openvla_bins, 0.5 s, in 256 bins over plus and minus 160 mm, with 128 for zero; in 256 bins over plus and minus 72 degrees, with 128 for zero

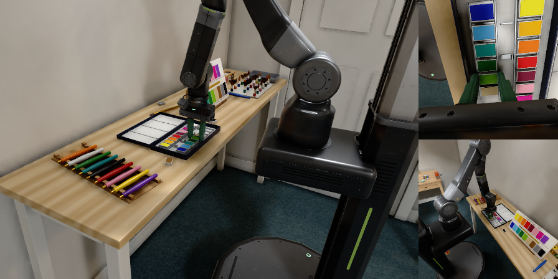R -46 -12 1067, -7 89 45, -90 -25 36, 31. Base. Camera 497, 7 -89 -45

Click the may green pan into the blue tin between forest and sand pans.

128 128 128 128 128 128 106 128 128 128
